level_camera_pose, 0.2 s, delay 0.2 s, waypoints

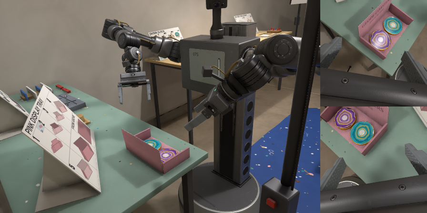R -141 373 942, 3 74 -67, -100 0 -5, 109. L 74 327 644, -69 67 26, 35 0 94, 110. Base. Camera 533, -4 40 91, 100 9 0
R465593485503574433400500495109 L519582411431567526535500594110 B500500500

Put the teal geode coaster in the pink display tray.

R464592487502574433400500496109
